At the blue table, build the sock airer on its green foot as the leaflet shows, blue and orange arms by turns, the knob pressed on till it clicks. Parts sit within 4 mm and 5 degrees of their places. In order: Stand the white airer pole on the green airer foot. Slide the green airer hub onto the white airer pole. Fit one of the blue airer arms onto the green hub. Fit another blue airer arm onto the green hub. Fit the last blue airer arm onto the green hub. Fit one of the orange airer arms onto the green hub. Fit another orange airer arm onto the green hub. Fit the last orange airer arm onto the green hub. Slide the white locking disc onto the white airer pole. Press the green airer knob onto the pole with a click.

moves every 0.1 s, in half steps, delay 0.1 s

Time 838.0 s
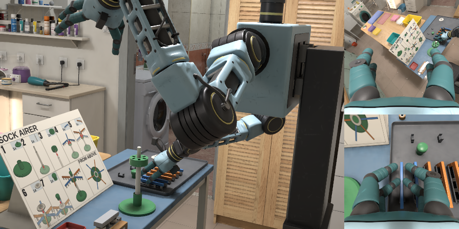C513 R482645618436571530542500591014t519485631i519515631m481509630r481491630e587589628 L453516497458556571590533528112t519566631i519434631m481434631r481566631e515547438

hold
R502488501
R503474500
R504448495
R505424488
R508396472e503498503
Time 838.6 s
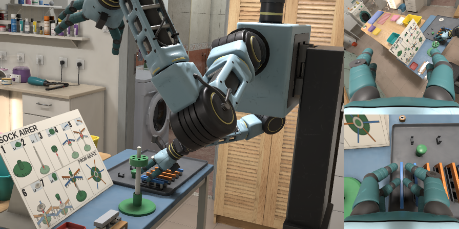C513 R482640617436571530542500591014t519485631i519515631m481509630r481491629e588589629 L453516497458556571590533528112t519566631i519434631m481434631r481566631e515547438

R510376454e495502493
R513362438e484506482
R514356428e473510470
R515352423e461512459
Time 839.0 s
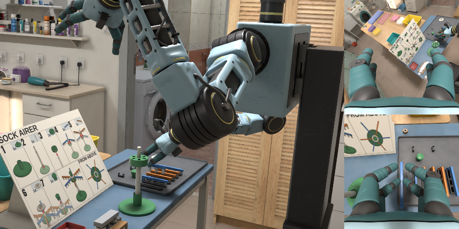C513 R484622610436571530542500591014t519485631i519515631m481509630r481491629e587589627 L453516497458556571590533528112t519566631i519434631m481434631r481566631e515547438

R516356419e447514448
R519376406e442514436
R520402392e441512424
R523438370e448508412
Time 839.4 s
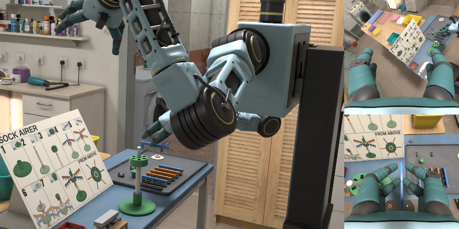C513 R486601597436571530542500591014t519485631i519515631m481509630r481491629e579591619 L453516497458557571590533528112t519566631i519434631m481434631r481566631e515547438

R524466356e467504396
R524494366e491502396
R520514389e504500414
R515522429
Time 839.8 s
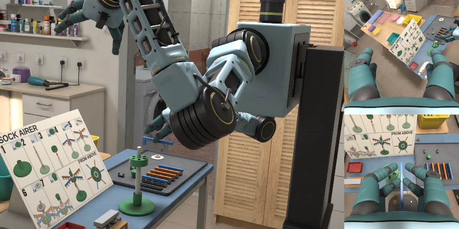C513 R489596576436571530542499591014t519485631i519515631m481509630r481491629e575592604 L453516497458557571590533528112t519566631i519434631m481434631r481566631e515547438

R510522464
R505516488
hold
hold
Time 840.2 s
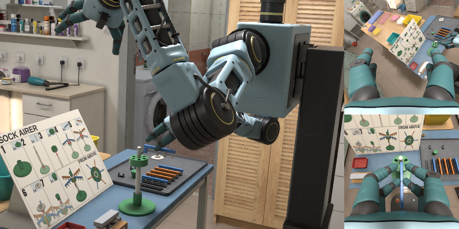C513 R490599570436571530542500591014t519485631i519515631m481509630r481491629e576592601 L453516497458557571590533528112t519566631i519434631m481434631r481566631e515547438

hold
hold
hold
hold
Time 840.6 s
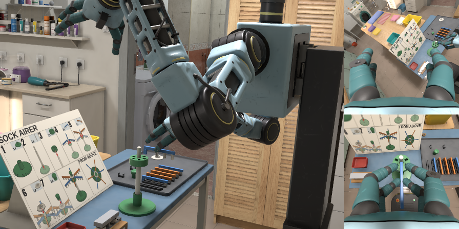C513 R490600570436571530542500591014t519485631i519515631m481509630r481491629e576592601 L453516497458556571590533528112t519566631i519434631m481434631r481566631e515547438

R502506501500498500500
R500512503499496502500
R500518503
R500522503
R502526501500498500500
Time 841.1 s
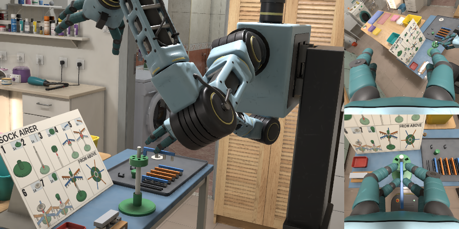C513 R489602570435571529541500591014t519485631i519515631m481509630r481491629e577592602 L453516497458556571590533528112t519566631i519434631m481434631r481566631e515547438

R502528501
R503526500
R503520503
R503512503
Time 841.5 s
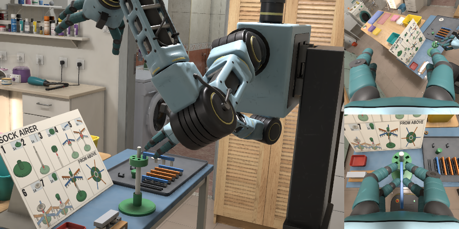C513 R489606570435571528540500592014t519485631i519515631m481509630r481491629e579592603 L453516497458556571590533528112t519566631i519434631m481434631r481566631e515547438

hold
hold
hold
R503500500
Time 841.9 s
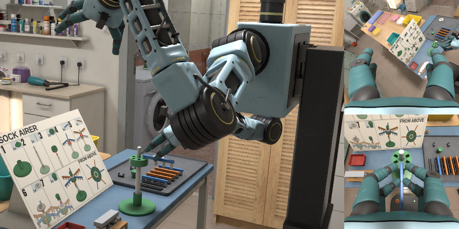C513 R489607570435571528540500592014t519485631i519515631m481509630r481491629e579592603 L453516497458556571590533528112t519566631i519434631m481434631r481566631e515547438

hold
Rm500491496r500509496
Rm500497499r500503499
Rt500499500i500501500m500501500r500499500
Rt500497500i500503500m500503500r500497500
Rt500498500
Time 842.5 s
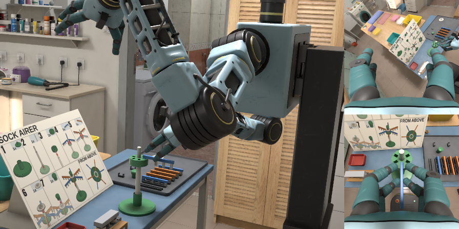C513 R489607570435571528540500592016t519484631i519516631m481511630r481489630e579592603 L453516497458556571590533528112t519566631i519434631m481434631r481566631e515547438

hold
Rm500504500r500496500
Rm500505501r500495501
Rt500499500
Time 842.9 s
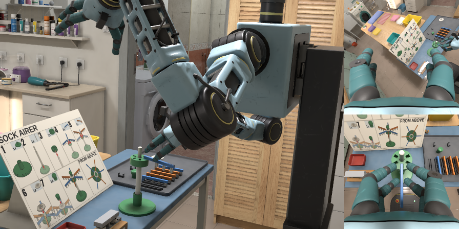C513 R489607570435571528540500592019t519483631i519518631m481514630r481486630e579592603 L453516497458556571590533528112t519566631i519434631m481434631r481566631e515547438

Rm500503501r500497501
Rr500498501
hold
Rm500501500
R503496503t500501500m500500501
R503484503t500505499i500493498m500493498r500507498
R502470507t500503500i500497500m500498500r500502500
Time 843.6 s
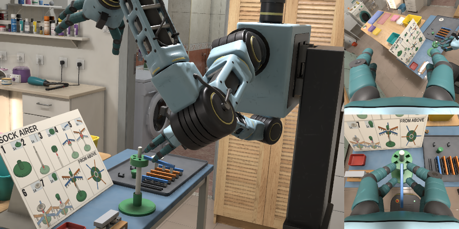C513 R489607570435571528540500592019t519482631i519518631m481517631r481483631e579592603 L453516497458556571590533528112t519566631i519434631m481434631r481566631e515547438

R501458527t500505498i500491497m500491497r500510497
R498456556t500499501i500501501m500501501r500499501e494500526
R496482596500502500500t500499501e511500556
R494514625e527500580
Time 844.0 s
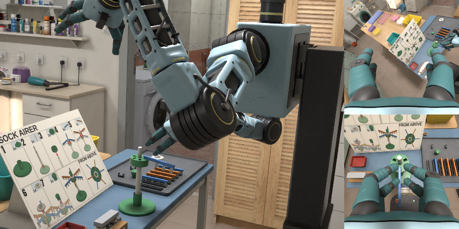C513 R489601574435571528540500592011t519486630i519512630m481512630r481488630e579592606 L453516497458556571590533528112t519566631i519434631m481434631r481566631e515547438

R494556641e545494593
R494586641500502500500e554490595
R494606638e555482590
R496614635500502497500e548478582
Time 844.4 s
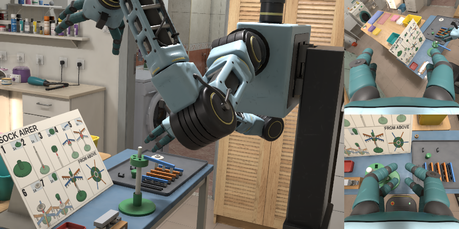C513 R488609595436571528541500591014t519484631i519515631m481515631r481485631e586591620 L453516497458556571590533527112t519566631i519434631m481434631r481566631e515547438

R497614628e542476572
R498606621e531478560
R498592605e521482546
R499576585e513486537
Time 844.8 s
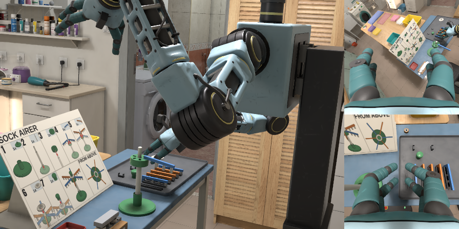C513 R486627614437572529541500591014t519484631i519515631m481515631r481485631e591588630 L453516497458556571590533528112t519566631i519434631m481434631r481566631e515547438

R500556562
R501538543
R502522525
hold
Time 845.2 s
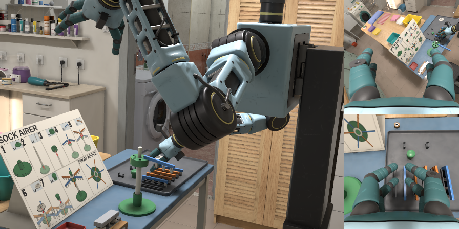C513 R486636624437572529541500591014t519484631i519515631m481515631r481485631e592586634 L453516497458557571590533528112t519566631i519434631m481434631r481566631e515547438

hold
hold
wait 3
R502510501500502500500
R502522501
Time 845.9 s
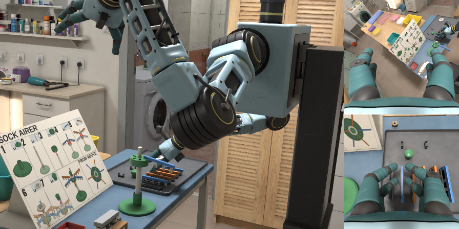C513 R486637625437572529541500591014t519484631i519515631m481515631r481485631e592586634 L453516497458557571590533528112t519566631i519434631m481434631r481566631e515547438

R502532501
R502536501
R502532501
R502528501
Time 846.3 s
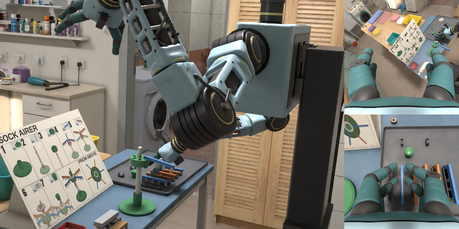C513 R486641625437572530542500591014t519484631i519515631m481515631r481485631e592587632 L453516497458557571590533528112t519566631i519434631m481434631r481566631e515547438

R503522500
R503516500
hold
hold
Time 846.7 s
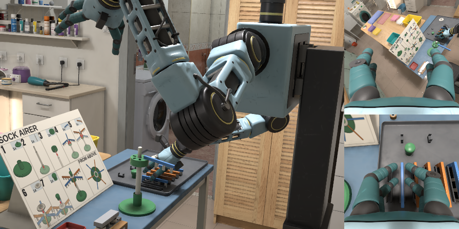C513 R486645625437572530542500591014t519484631i519515631m481515631r481485631e591588631 L453516497458557571590533528112t519566631i519434631m481434631r481566631e515547438

R503500503
hold
hold
Rm500487495r500513495
hold
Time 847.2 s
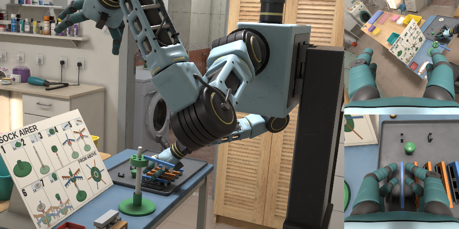C513 R486645625437572529542500591014t519484631i519515631m481513631r481487631e591588631 L453516497458557571590533528112t519566631i519434631m481434631r481566631e515547438

Rm500487495r500513495
Rm500488494r500512494
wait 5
R503488500
R503474500e501494514
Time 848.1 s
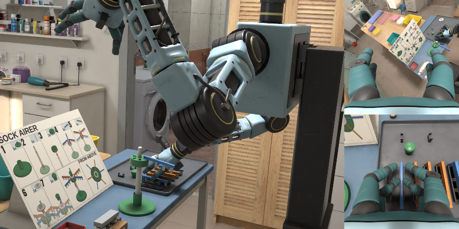C513 R486645625437572530542500591014t519484631i519515631m481509629r481491629e592588631 L453516497458557571590533528112t519566631i519434631m481434631r481566631e515547438

R503450497499492502500
R501428493499478502500
R495406481499446502500
R493390468500414500500
